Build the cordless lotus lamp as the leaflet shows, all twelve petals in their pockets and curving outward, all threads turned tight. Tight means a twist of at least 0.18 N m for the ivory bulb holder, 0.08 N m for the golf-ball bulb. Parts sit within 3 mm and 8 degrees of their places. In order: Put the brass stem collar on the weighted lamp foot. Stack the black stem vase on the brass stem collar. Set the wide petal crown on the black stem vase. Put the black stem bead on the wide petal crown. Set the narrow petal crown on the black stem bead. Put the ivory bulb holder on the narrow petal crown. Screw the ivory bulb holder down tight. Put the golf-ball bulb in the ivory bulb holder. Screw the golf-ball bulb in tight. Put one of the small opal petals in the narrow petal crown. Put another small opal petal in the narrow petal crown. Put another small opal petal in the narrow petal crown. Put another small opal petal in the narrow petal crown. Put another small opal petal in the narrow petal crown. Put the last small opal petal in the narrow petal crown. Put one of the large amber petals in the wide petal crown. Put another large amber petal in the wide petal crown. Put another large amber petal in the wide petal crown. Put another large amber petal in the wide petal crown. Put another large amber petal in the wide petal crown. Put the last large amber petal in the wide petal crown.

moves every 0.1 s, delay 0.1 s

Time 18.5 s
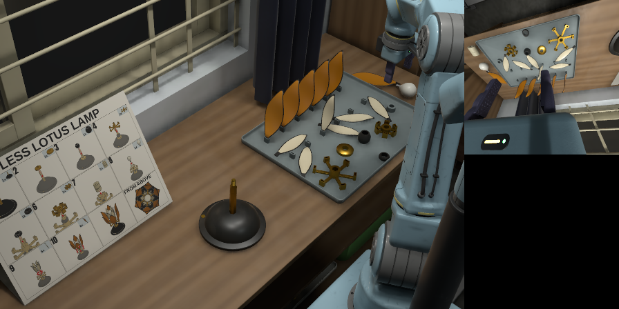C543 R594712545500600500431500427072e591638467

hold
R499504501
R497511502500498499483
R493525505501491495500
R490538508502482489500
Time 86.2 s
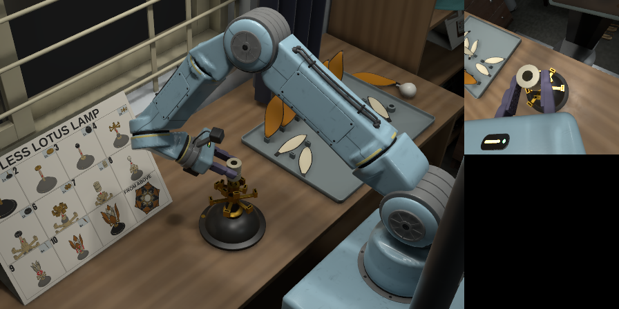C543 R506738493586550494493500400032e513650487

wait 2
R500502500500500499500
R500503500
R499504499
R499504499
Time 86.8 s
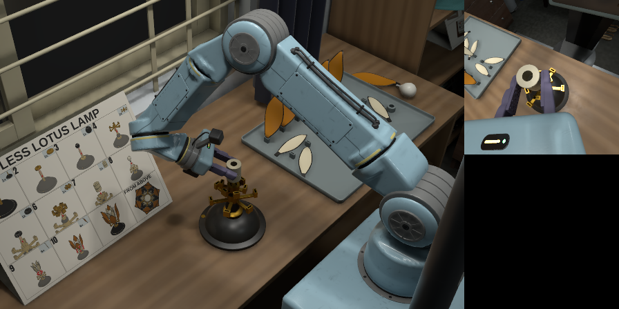C543 R506739493587549494493500400032e513651487

R500504500
R500504500
R500505500
R500505500
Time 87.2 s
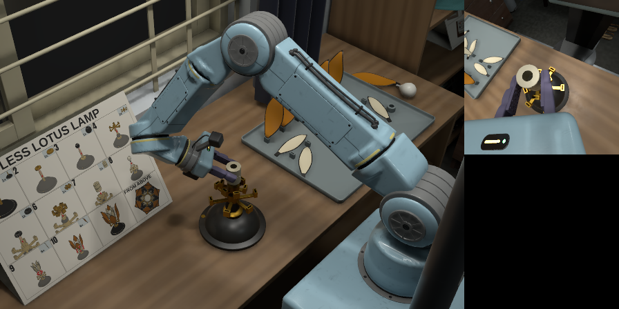C543 R506741493587549494493501400032e512652487

R500500500
hold
hold
hold
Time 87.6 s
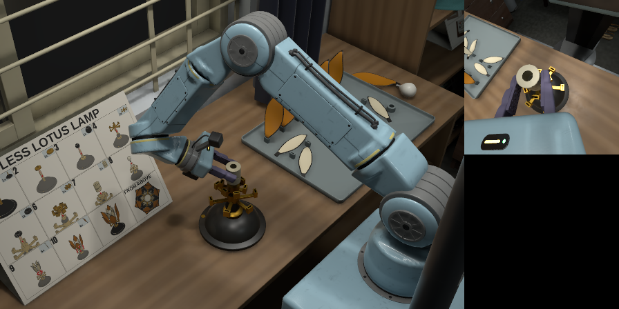C543 R506741493587549494493501400032e512652487

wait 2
R500497500
R500495500
R500496500
hold
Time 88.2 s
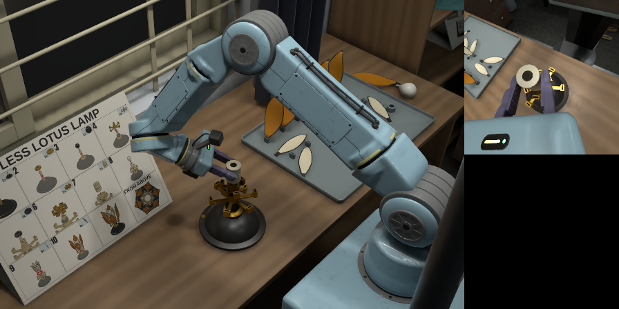C543 R506739493587549494493500400032e512651487

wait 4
R501501501
R501503501
R500504500
R500505500
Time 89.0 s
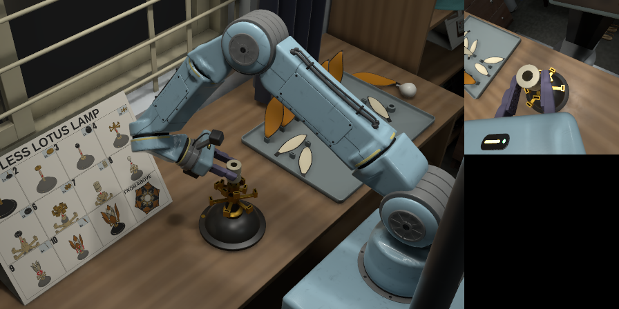C543 R506740493587549494493500400032e512651487

R500505500
R500506500
R500506500
R500504500
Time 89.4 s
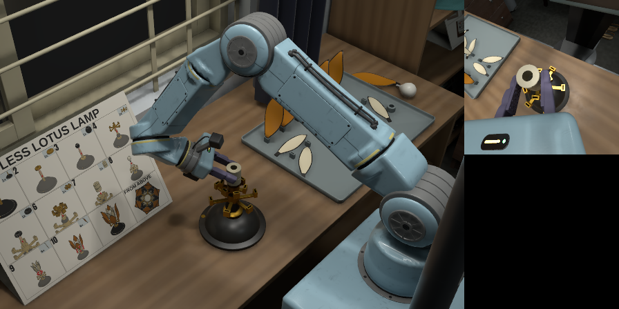C543 R506742493587549494493500400032e512653488

hold
hold
R500501498499501500513
R500501497499501502500
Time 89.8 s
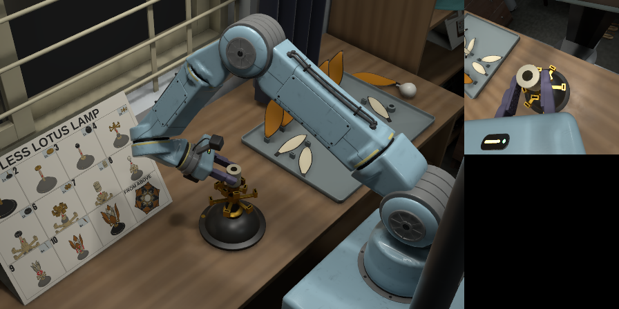C543 R506743493587549494493500400032e511654488

R500501496500500510500
R500501496502499519500
R500501498502498526500e535469513
R499501500501497530500
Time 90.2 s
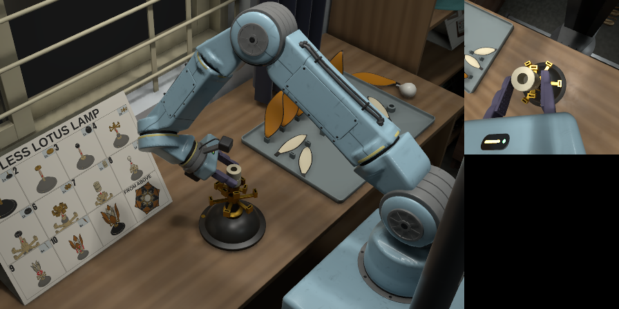C543 R506744491576565495494500400045e516648489

R502501502499487531500
R505500501498473529500
R505500501495464527500
R505500503491461525500e542477506
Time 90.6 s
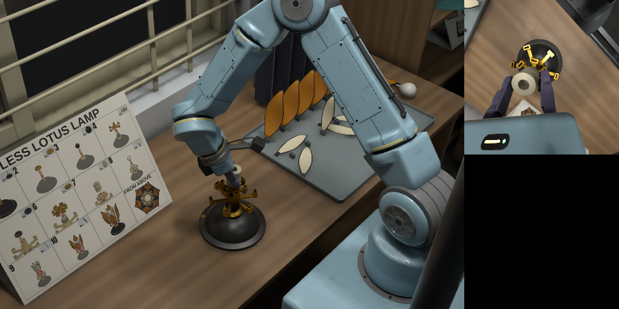C543 R507744492539592508523499403045e533633492

R506500504488461523500e546486516
R505500504486462520500
R505500506488460513500
R505500508494456506500
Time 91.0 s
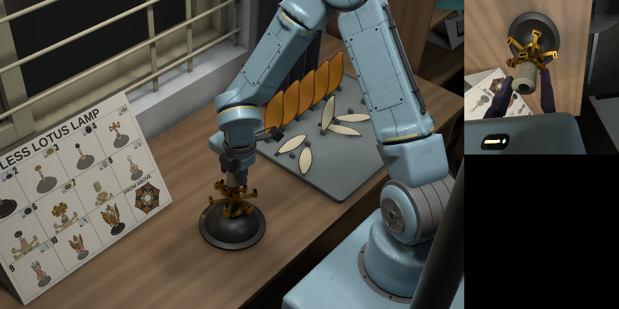C543 R510744493504600502575499434045e552626497

R503501509498453502500
R502501510500452500500
R502500511500453500500e512510514
R500500509500455500500e511510514
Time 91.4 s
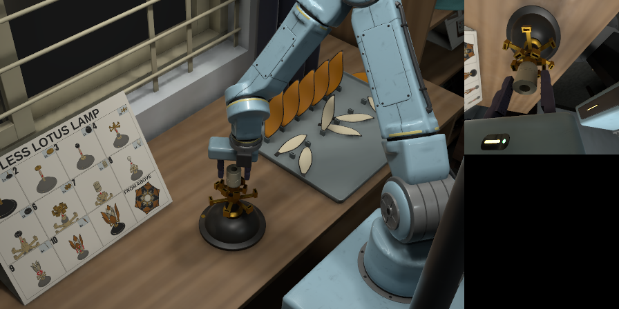C543 R511744497501600500600499499045e561629505

R498500509500454500500e509510513
R496500509500453500500e508512513
R495500508500452500500e514522522
R494500506501458500500e514524523
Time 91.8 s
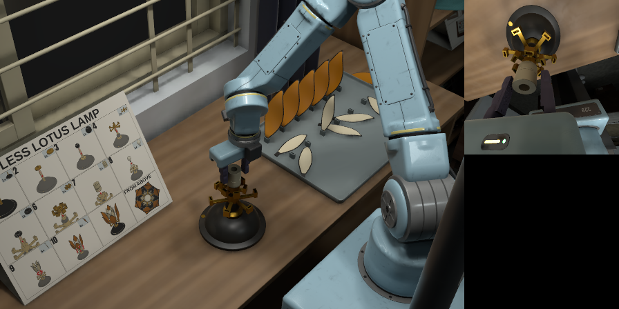C543 R510744501501600500576500565045e565634511

R495500505501466500500e507516514
R497500502500479500500e501506505
R499501501500491500500
hold
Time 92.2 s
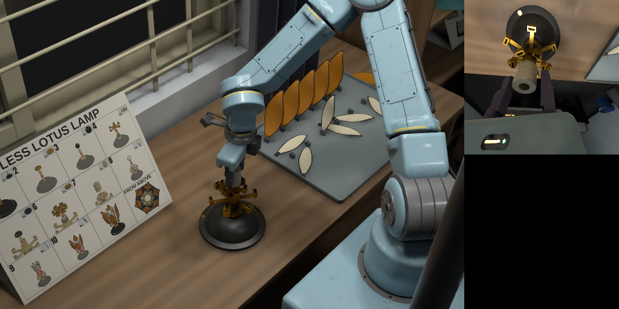C543 R508744503500600501541499591045e569641517

R500500500
hold
hold
R499500499500500500491
R497501498
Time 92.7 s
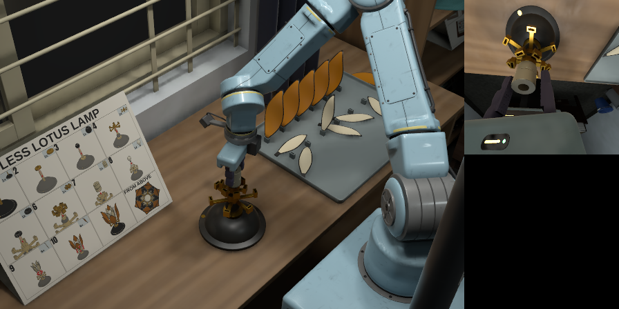C543 R508744503500600501541499591045e569641517

R496502496500500500460
R497502497500500500462
R499502500
R499502500
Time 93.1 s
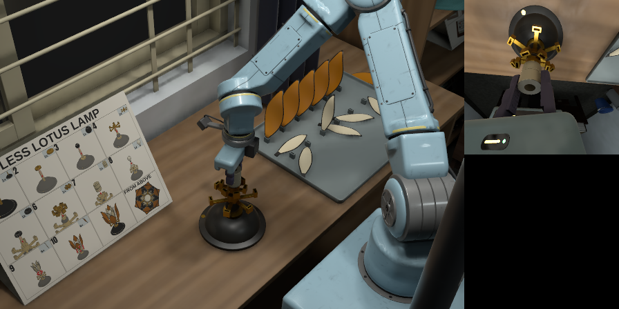C543 R507745501500600500541500591032e567641517

hold
hold
R501502500500513500500
R502503499500527500500
R503503497500539500500e488484484
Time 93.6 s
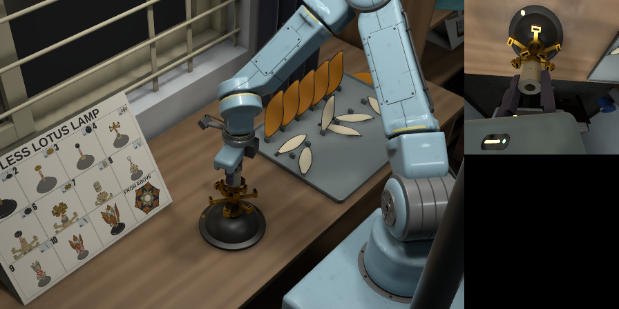C543 R507745501500600501547499588032e567641517

R503503496499547500500e477471468
R503504495499551499500e470468460
R502503495500551500500e472476464
R500503494500552500500e479485474
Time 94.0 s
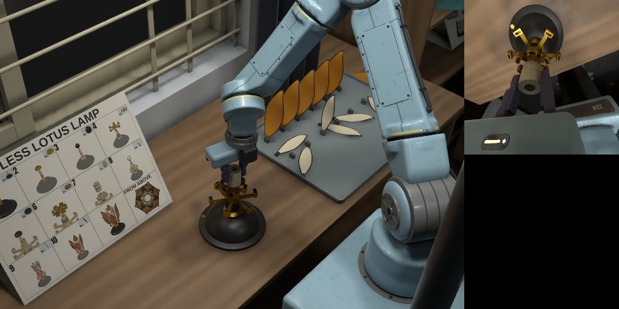C543 R509744499500600500592500540032e559630505

R499503494500552499500
R498503495500552499500
R497503495500553500500
R496503496500554500500
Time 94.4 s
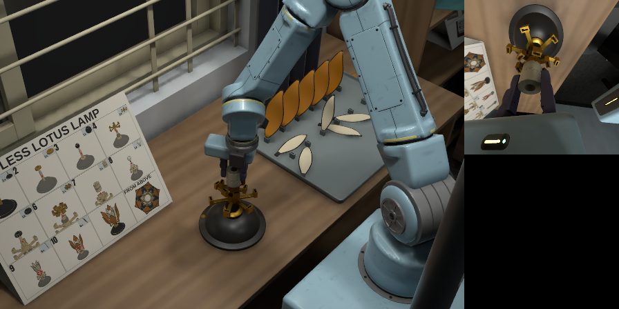C543 R509744496500600500593500463032e552624495

R495503497499554499500
R495503498499554500500
R494504499500555500500
R494504500499554499500
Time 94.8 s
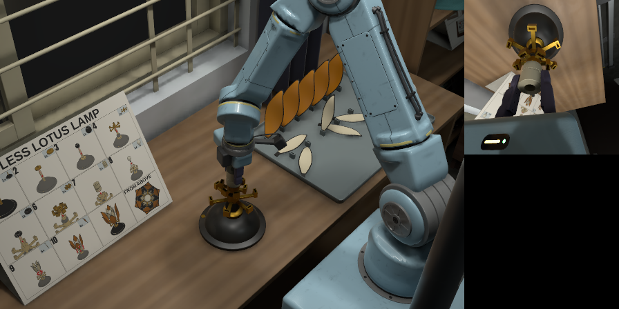C543 R507744494500600500536500407032e546622487

R494504501499556499500
R495504503499555500500
R496504504499556500500
R497504505499555500500
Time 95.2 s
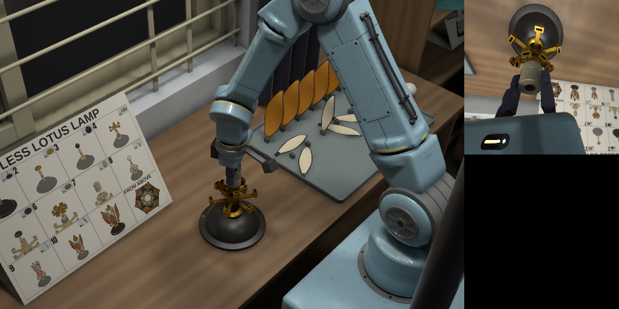C543 R503744494499600500456500410032e539621480

R498504506499555500500
R499504506499554500500
R500504506499554500500
R502504506499555500500
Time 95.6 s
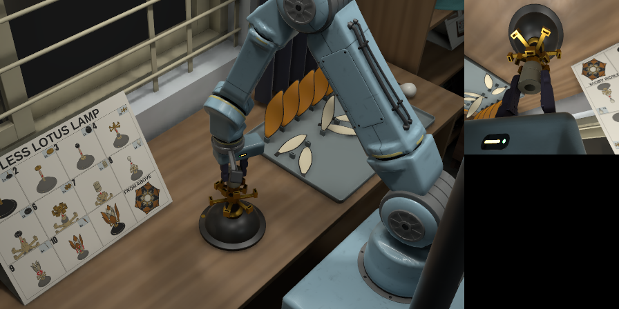C543 R501744496500600501404500471032e534622474

R503504506499554501500e492503495
R504504506499554501500e492503495
R505504505499555500500e490504493
R506504504500554500500
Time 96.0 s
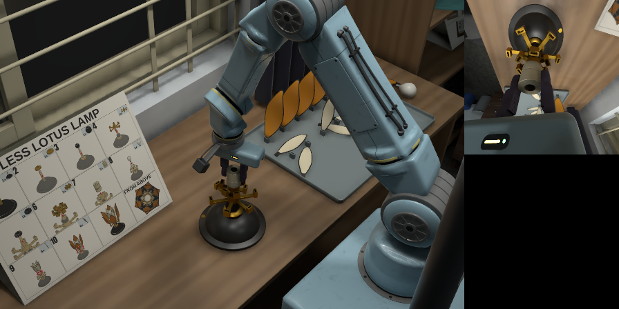C543 R502744500500600500414500551032e529623470

R507504503500554500500
R508504501500554500500
R508504500500555500500
R508504499500554500500
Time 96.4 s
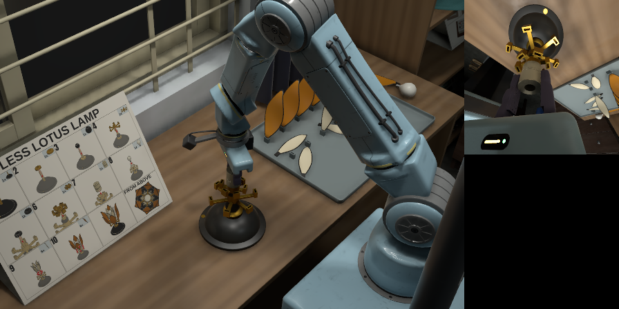C543 R504744501500600500479500598032e525624464

R507504497500555500500
R506504497500548500500
R504504497500537499500
R502504498500522499500
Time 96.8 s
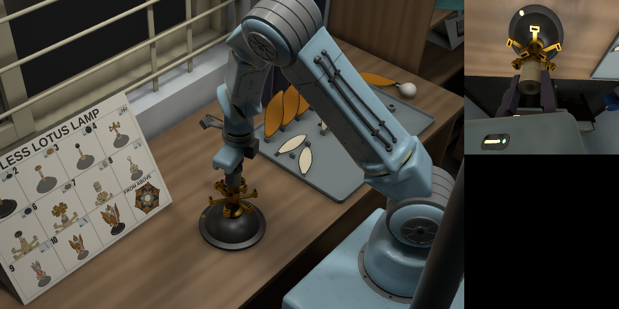C543 R507744501500600500554500584032e520626457

R501504499500509500500
hold
hold
R501504501500500499514
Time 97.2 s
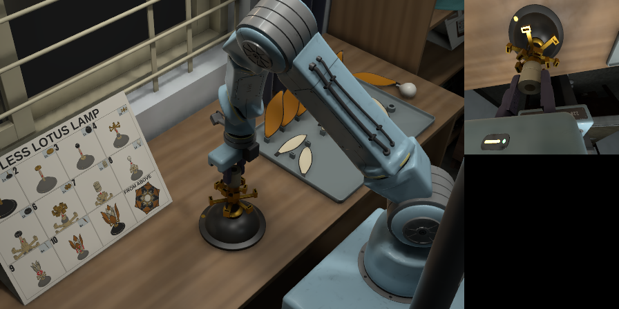C543 R508744500500600500569500572032e518626455

R502504502500498500500
R501504504500488500500e505499511
R500501506501475500500e508497514
R496500505500461500500e510496515
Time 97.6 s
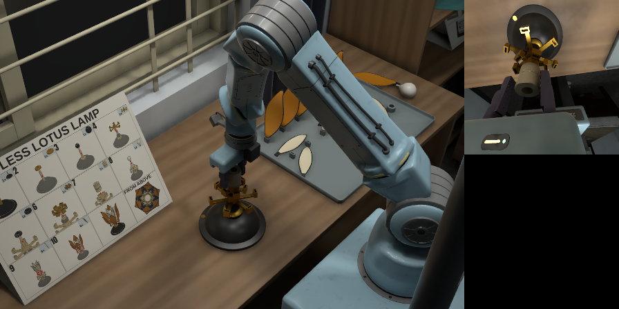C543 R508746501500600500563500577046e519627457

R492500504500451500500e511496517
R490500503500448500500
R489499500500447500500
R489500497500447500500
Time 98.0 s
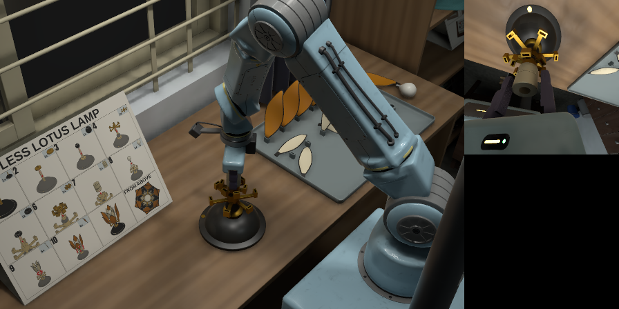C543 R506746503500600501500499600046e524625464

R491500496500447500500
R493500494500448500500
R493500492500447500500
R495500491500447500500
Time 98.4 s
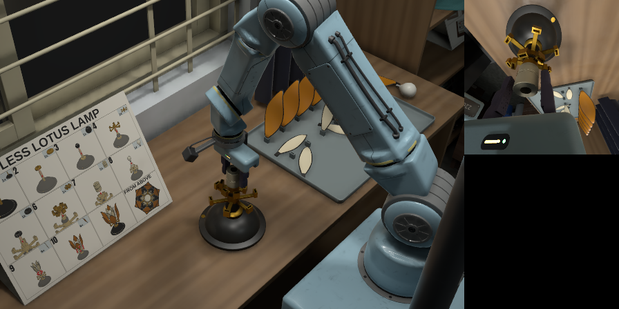C543 R501746501500600501427499568046e527624469

R497500491500447500500
R499500490500447500500
R501500490499448500500
R503500490500447500500
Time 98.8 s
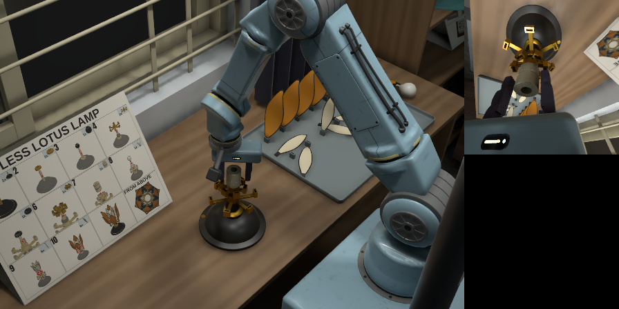C543 R500746497499600500400500493046e531623473

R505500491500447500500
R506500492500447500500
R507500495500448500500
R509500496500447500500e516500516
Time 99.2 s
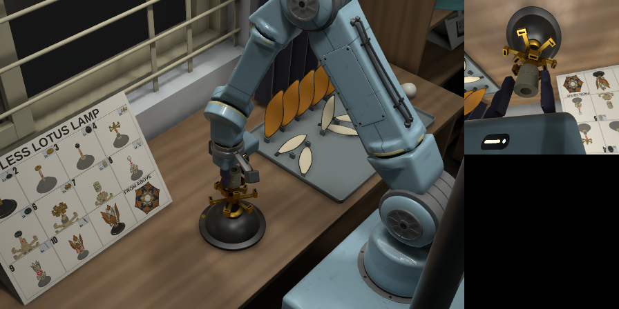C543 R502746493500600500437500423046e536622478

R510500497500447500500e516500517
R511500500500447500500
R510500501500448500500
R509500504500448500500
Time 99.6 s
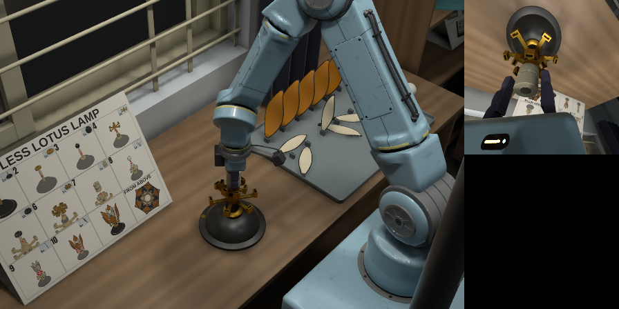C543 R506746492500600500514500401046e543622485

R509500506500446500500
R507500507500448500500
R506500508500447500500
R504500509500448500500
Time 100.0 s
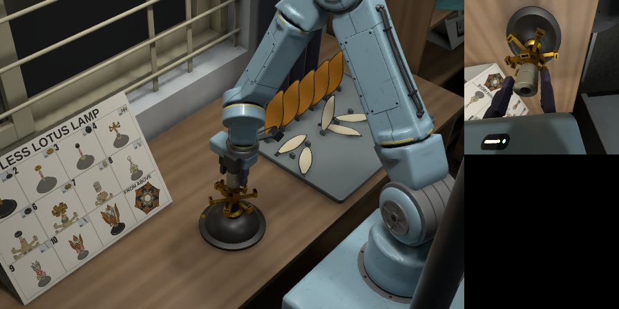C543 R510745494501600500581499442046e550624492

R502500510500449500500
R500500510500450500500e517512522
R498500509499452500500e517513522
R497500508500457500500e512511516
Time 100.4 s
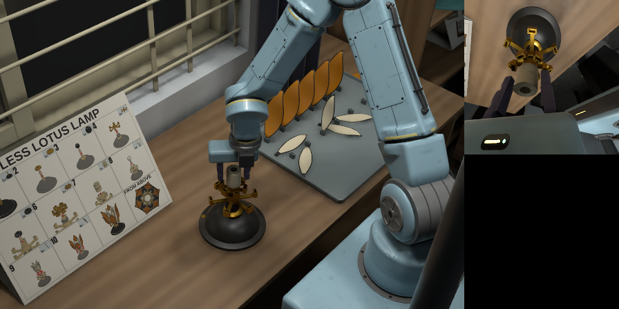C543 R511745498501600501599499517046e556627501

R497501506500466500491e507508511
R497500503500479500500
R496500500500492500460
R497500498500499500462
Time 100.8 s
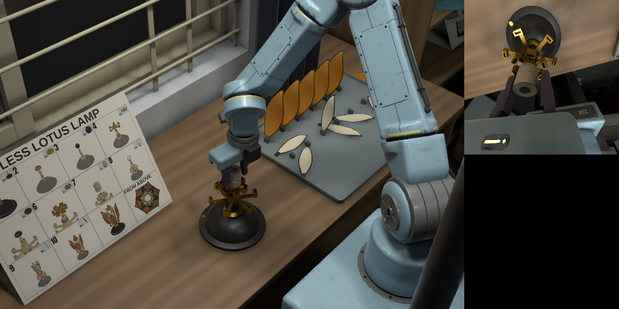C543 R509746501500600500577499564038e560631506

R500500499
hold
R501500500
hold
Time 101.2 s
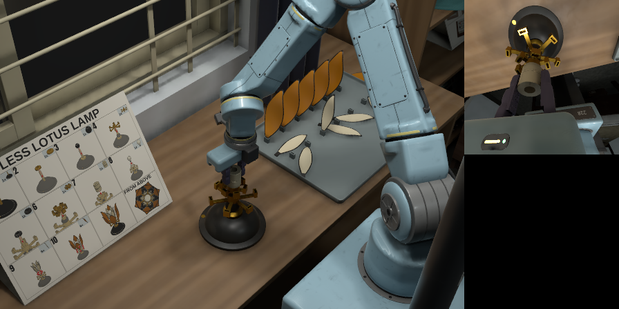C543 R508746500500600500576499565032e559631506

R501500500
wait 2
R502500498500513500500
R503500497500527500500
R503500495500539500500e487488482
R502500493500548500500e484487478
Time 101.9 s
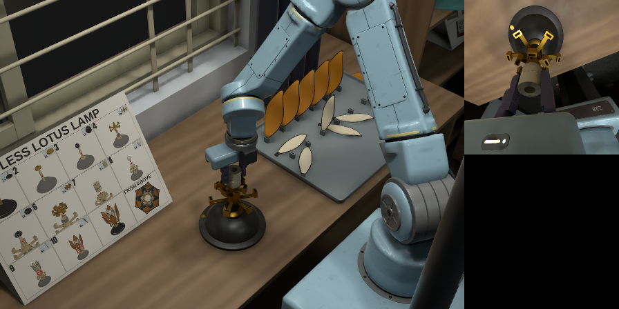C543 R509746499500600500590499543032e558630504

R501501493499553500500e485489480
R500501492499555500500e486491482
R498501493500554500500
R497501493500554500500
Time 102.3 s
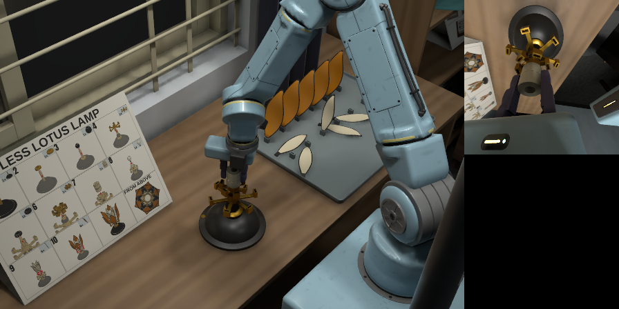C543 R509746496500600500593500464032e551625495

R495501494499554500500
R494501496499554500500
R493501497500554500500
R493501498500552500500
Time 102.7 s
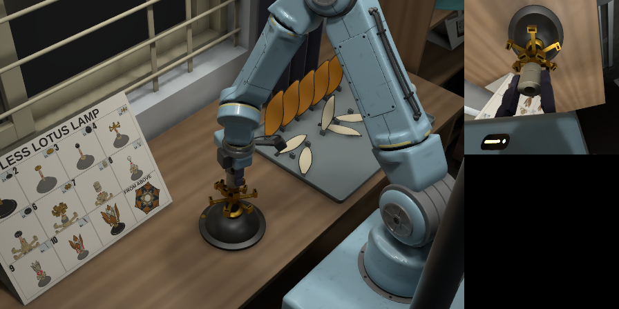C543 R507746494500600500537500407032e545623488

R493501500499554500500
R493501502499554500500
R494501503499553500500
R494501504499554500500
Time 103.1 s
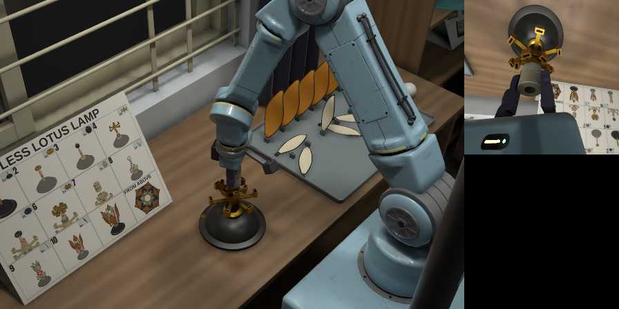C543 R504746494500600500458500409032e539622481

R496501506499554500500
R497501507499553500500
R498501507499553500500
R500501508499554500500
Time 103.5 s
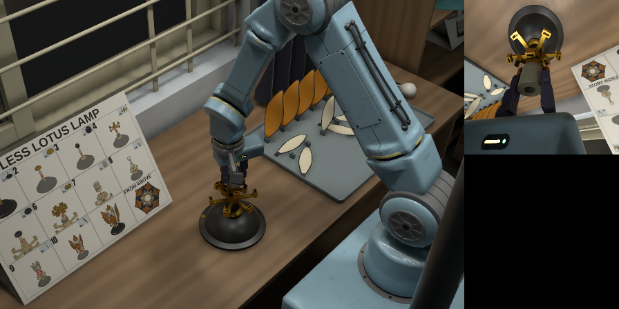C543 R501746496500600500404500470032e533622475

R502501508500553500500
R503501507500553500500
R505501507500553500500
R506501506500552500500
